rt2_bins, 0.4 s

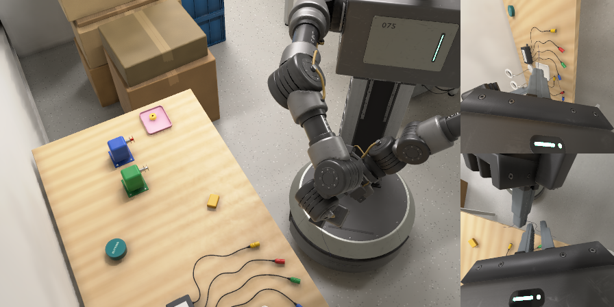R 582 -148 237, -38 20 -91, 38 92 4, 14. L 547 -166 228, 44 -67 -60, -2 66 -75, 0. Camera 1253 -224 1383, -57 -15 -81, -20 98 -3

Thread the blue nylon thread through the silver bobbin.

0 131 125 137 128 128 130 223 128 128 128 128 128 128 254
